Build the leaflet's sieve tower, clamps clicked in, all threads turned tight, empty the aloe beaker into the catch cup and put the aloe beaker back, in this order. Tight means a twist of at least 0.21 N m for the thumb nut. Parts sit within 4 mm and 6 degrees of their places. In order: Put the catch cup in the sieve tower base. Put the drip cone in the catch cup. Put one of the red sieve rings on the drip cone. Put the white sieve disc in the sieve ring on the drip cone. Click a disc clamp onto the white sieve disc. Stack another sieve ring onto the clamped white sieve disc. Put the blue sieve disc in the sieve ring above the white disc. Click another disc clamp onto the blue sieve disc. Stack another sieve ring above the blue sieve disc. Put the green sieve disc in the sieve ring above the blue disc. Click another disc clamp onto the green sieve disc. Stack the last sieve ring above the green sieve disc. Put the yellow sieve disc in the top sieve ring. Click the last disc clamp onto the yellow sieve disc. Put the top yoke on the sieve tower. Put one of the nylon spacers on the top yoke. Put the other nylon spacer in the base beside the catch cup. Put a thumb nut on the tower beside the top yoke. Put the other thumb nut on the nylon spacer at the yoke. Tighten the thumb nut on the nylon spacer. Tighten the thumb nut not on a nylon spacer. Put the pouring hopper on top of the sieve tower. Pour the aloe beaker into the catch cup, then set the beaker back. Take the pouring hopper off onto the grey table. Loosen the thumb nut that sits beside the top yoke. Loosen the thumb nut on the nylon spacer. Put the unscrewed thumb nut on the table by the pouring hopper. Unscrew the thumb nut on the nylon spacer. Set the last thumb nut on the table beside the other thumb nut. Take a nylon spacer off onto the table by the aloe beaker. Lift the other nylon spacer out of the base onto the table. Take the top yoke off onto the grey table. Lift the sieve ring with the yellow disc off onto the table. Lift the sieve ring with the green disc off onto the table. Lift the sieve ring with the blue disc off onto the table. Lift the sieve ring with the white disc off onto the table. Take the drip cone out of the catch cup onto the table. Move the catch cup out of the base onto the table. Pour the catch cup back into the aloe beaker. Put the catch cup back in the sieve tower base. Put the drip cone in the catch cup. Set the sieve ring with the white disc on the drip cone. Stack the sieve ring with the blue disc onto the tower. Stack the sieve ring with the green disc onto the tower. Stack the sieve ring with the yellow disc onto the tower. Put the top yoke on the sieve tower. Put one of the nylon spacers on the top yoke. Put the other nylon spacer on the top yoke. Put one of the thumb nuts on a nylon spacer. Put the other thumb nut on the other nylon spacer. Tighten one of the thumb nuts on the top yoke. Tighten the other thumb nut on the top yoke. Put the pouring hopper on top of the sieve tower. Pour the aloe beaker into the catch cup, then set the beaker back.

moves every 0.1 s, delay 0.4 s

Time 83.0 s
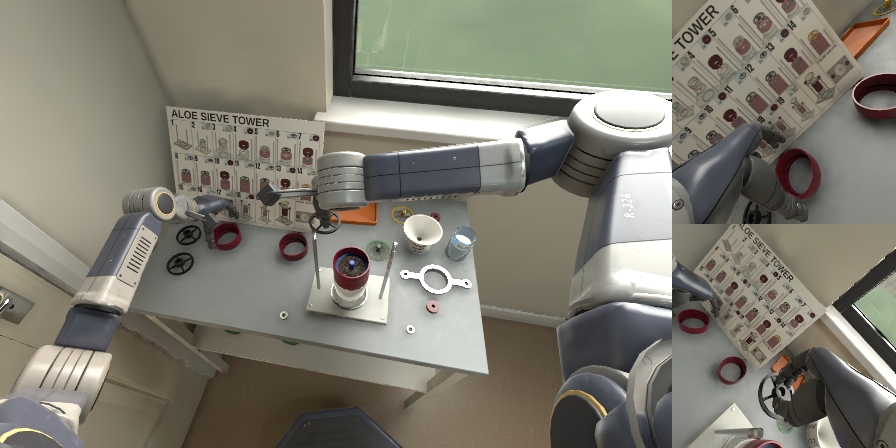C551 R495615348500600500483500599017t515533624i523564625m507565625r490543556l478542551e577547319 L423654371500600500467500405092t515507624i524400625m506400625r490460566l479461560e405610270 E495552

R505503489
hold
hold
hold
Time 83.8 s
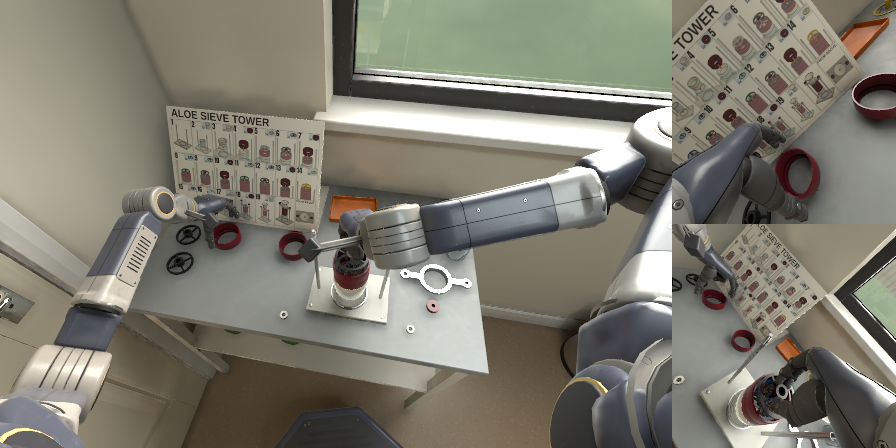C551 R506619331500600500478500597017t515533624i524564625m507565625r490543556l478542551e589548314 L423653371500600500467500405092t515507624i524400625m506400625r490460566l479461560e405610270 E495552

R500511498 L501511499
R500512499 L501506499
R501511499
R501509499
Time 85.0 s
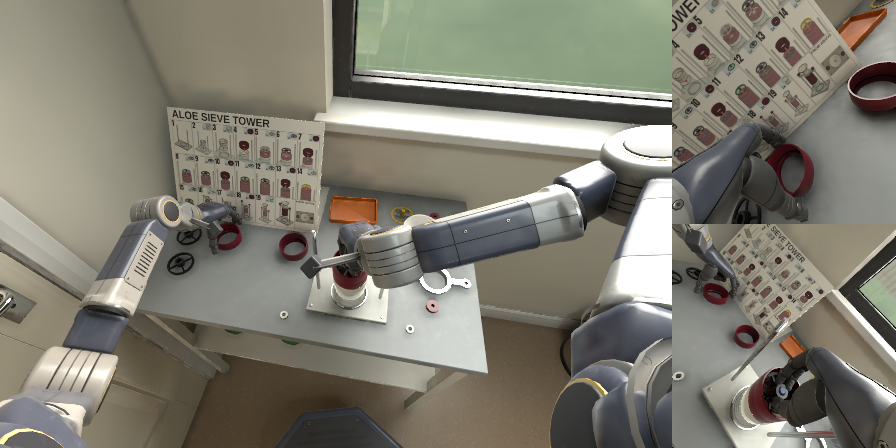C551 R506628331499600503477497597014t515533624i523563625m506562623r490543556l478542551e587555316 L423660372500600500467500406092t515507624i524400625m506400625r490460566l479461560e407612271 E495552

hold
R502515498
R502509497 L500500501
R502503498
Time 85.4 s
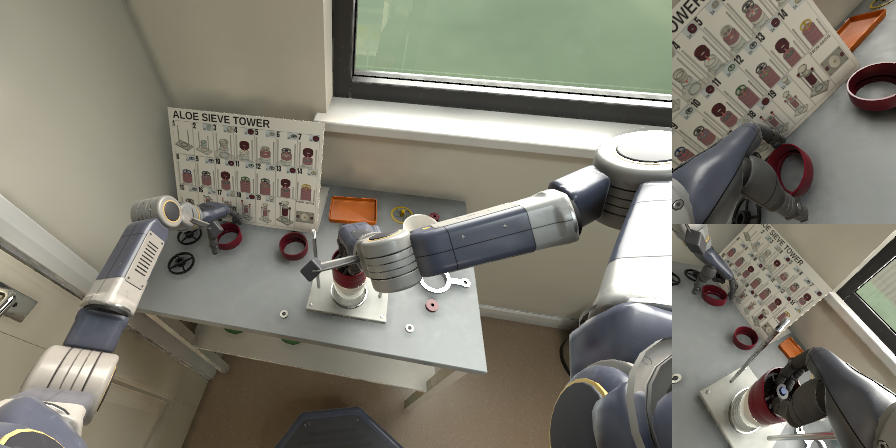C551 R506629333499600506477494597014t515532624i523562625m506560622r490543556l478542551e587557317 L423660372500600500467500406092t515507624i524400625m506400625r490460566l479461560e407612272 E495552

R502499498e502493499 Le500501500
R502499497
hold
hold
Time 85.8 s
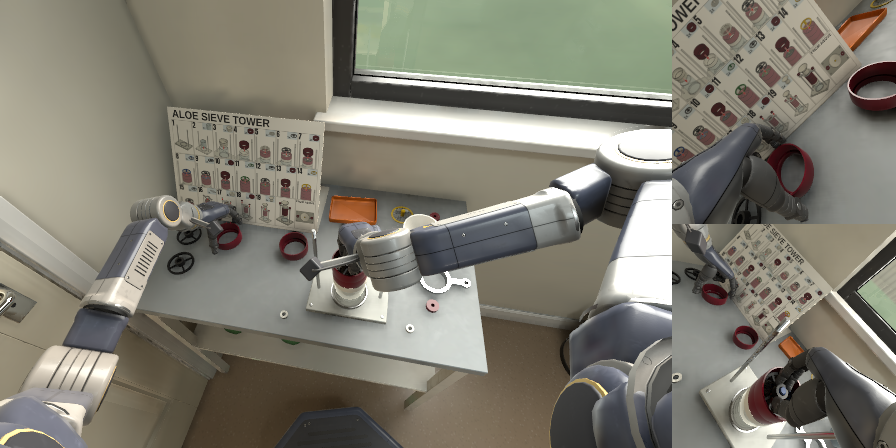C551 R506628331500600504477496597014t515533624i523563625m506561623r490543556l478542551e587556316 L423660372500600500467500406092t515507624i524400625m506400625r490460566l479461560e407611271 E495552

hold
Rt501509498m499497500
R500500499500500500500
R500498498503500501500
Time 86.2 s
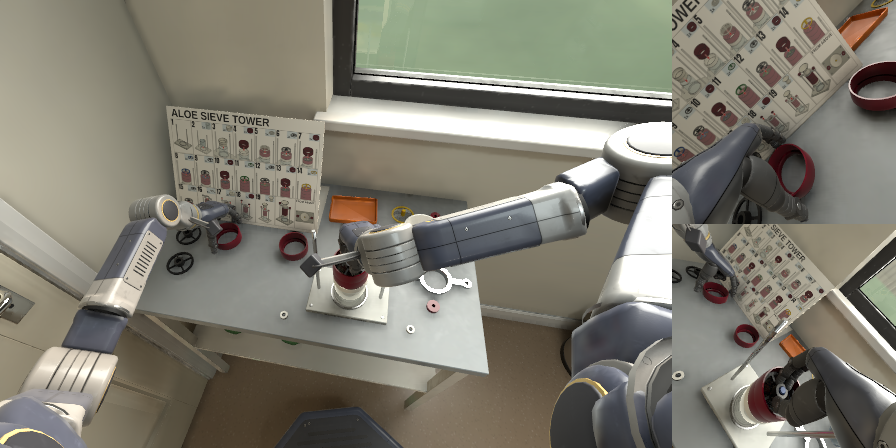C551 R506627330500600501478499597014t515533624i523563625m507562624r490543556l478542551e587554315 L423659371500600500467500406092t515507624i524400625m506400625r490460566l479461560e407612270 E495552

R501497498505500502500
R501497498t501508498i500496499l500500499
Rt501506498i500497499
Rm500497498
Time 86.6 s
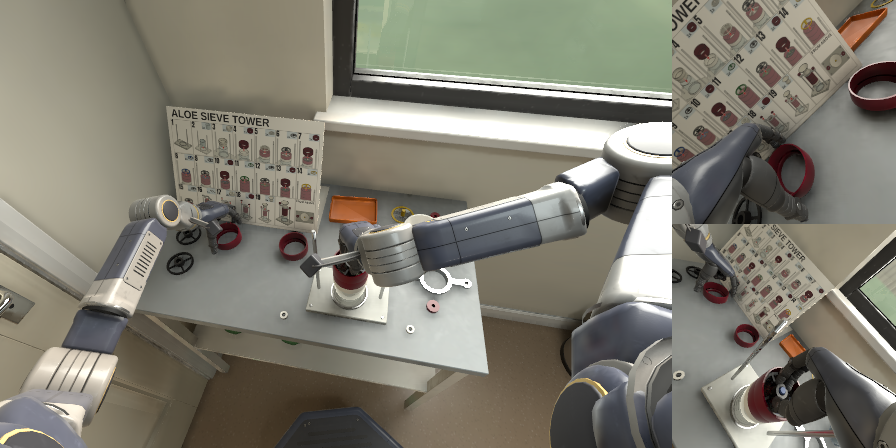C551 R506627330500600502478498597014t515533624i523563625m506562624r490543556l478542551e587554315 L423659371500600500467500406092t515507624i524400625m506400625r490460566l479461560e407612270 E495552

Rl501500500
hold
hold
R500501499501500500500t500504499i499498500m500498499 L500500499t500495500i500505500m500505500
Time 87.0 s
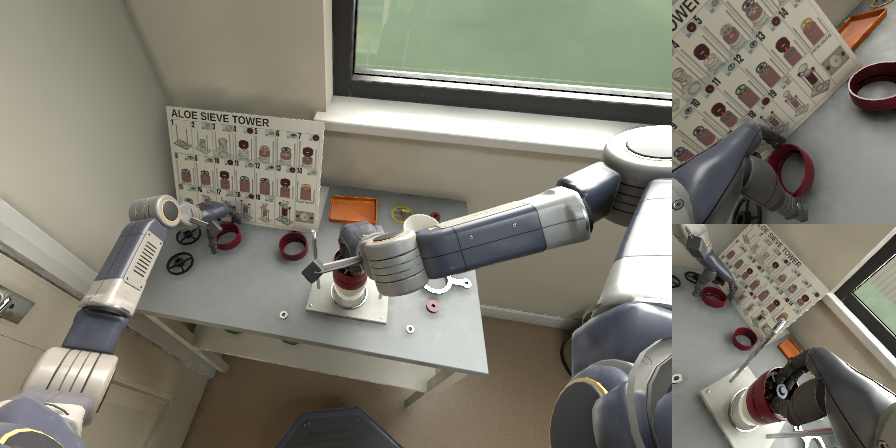C551 R506626330498600506478494597015t515533624i524563625m506563625r490543556l478542551e588555315 L423659371500600500467500406092t515507624i524400625m506400625r490460566l479461560e407612270 E495552

R500502499t500501500i500499500m500499500 Lt500488500i500512500m500512500
Rt500499500i500501500m500501500l499500500 Li500512500m500512500
Rt500498500i500502500m500502500 Lt500498500i500499500m500501500
R500497499 Lt500496500i500501500m500502500r500500499l500500499
